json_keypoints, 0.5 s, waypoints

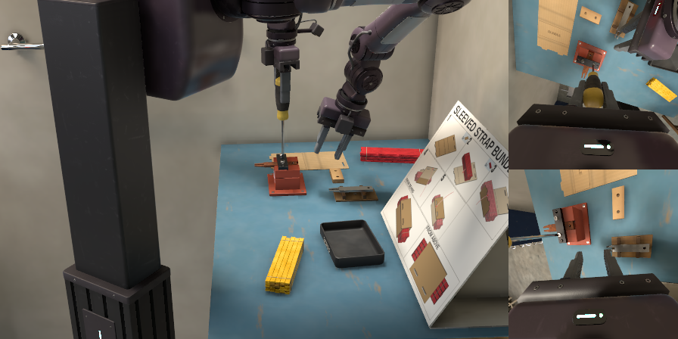R 464 -131 118, -1 38 -92, 53 -78 -33, 40. L 444 -20 240, 0 0 -100, -65 -76 0, 29. Base. Camera -843 -795 707, 76 51 -40, 55 -84 -2
{"right": {"points": [465.4, -176.8, 228.5, 448.4, -107.8, 127.3, 479.8, -154.6, 107.8]}, "left": {"points": [443.9, -19.3, 360.2, 427.7, -38.4, 240.3, 459.6, -1.4, 240.1]}, "base": [0.0, 0.0, 0.000]}

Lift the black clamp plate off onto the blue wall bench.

{"right": {"points": [464.5, -176.9, 228.9, 447.7, -107.9, 127.6, 479.1, -154.6, 108.1]}, "left": {"points": [442.6, -19.5, 361.2, 432.8, -17.6, 241.2, 452.4, -21.4, 241.2]}, "base": [0.1, 0.0, 0.000]}
